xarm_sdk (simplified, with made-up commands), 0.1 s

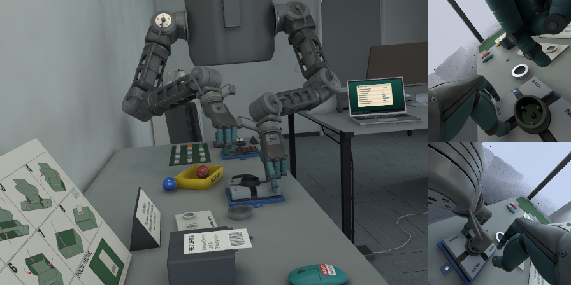R 555 -86 130, 0 -1 -100, 96 29 0, 7, tips 15 31 124, 15 63 125, 6 43 74, -10 41 66. L 605 21 41, 1 1 -100, -100 1 -1, 34, tips 15 -13 124, 15 -80 125, 6 -45 63, -10 -43 56. Base. Camera 1637 -174 391, -98 5 -21, 6 99 -8
right.set_servo_cartesian([554.5, -86.0, 130.5, 179.9, 0.5, 106.7])
right.set_gripper_position(66)
right.move_thumb(15.3, 30.7, 123.9)
right.move_index(15.5, 62.9, 125.0)
right.move_middle(6.1, 43.4, 73.9)
right.move_ring(-9.8, 40.6, 66.0)
left.set_servo_cartesian([605.0, 20.9, 40.6, -179.3, 0.8, -90.3])
left.set_gripper_position(303)
left.move_thumb(15.3, -13.0, 124.3)
left.move_index(14.7, -79.8, 125.2)
left.move_middle(6.3, -44.7, 62.9)
left.move_ring(-10.3, -42.9, 56.0)
base.move(0.0, 0.0, 0.0)

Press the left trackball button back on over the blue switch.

right.set_servo_cartesian([554.4, -86.0, 130.4, 179.9, 0.5, 106.7])
right.set_gripper_position(65)
right.move_thumb(15.3, 30.8, 123.9)
right.move_index(15.4, 62.6, 124.9)
right.move_middle(6.1, 43.4, 73.6)
right.move_ring(-9.8, 40.6, 66.1)
left.set_servo_cartesian([603.6, 20.7, 46.1, -179.3, 0.8, -90.3])
left.set_gripper_position(330)
left.move_thumb(15.3, -10.0, 124.3)
left.move_index(14.8, -80.0, 125.2)
left.move_middle(6.3, -44.8, 62.9)
left.move_ring(-10.3, -43.0, 55.9)
